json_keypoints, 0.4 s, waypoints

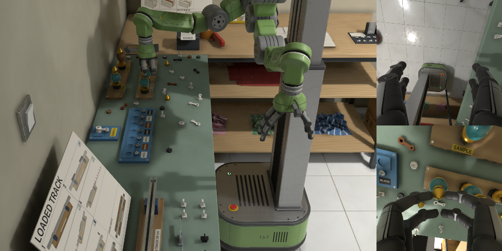R 531 -45 99, 0 -1 -100, 24 -97 1, 18, tips 18 -18 130, 18 16 130, -18 10 127, -18 -9 127. L 54 565 209, 0 0 -100, 100 7 0, 126, tips 18 74 147, 18 -74 147, -18 -74 147, -18 74 147. Base. Camera 348 1728 1016, 0 -83 -56, -100 0 -1
{"right": {"points": [531.4, -44.5, 219.0, 526.7, -26.9, 98.9, 535.9, -63.9, 99.2], "thumb": [18.4, -17.7, 129.8], "index": [18.4, 16.5, 129.9], "middle": [-18.4, 9.7, 127.2], "ring": [-18.4, -9.3, 127.3]}, "left": {"points": [53.9, 565.5, 329.4, 127.0, 570.3, 209.6, -18.7, 560.6, 209.3], "thumb": [18.4, 74.0, 146.6], "index": [18.4, -74.1, 146.5], "middle": [-18.4, -74.1, 146.5], "ring": [-18.4, 74.1, 146.5]}, "base": [0.0, 0.0, 0.000]}

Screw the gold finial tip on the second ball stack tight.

{"right": {"points": [532.3, -34.7, 218.8, 534.9, -24.7, 98.7, 528.2, -46.4, 98.9], "thumb": [18.4, -10.2, 126.8], "index": [18.4, 5.0, 124.9], "middle": [-18.4, 4.0, 126.0], "ring": [-18.4, -3.8, 125.2]}, "base": [0.0, 0.1, 0.000]}
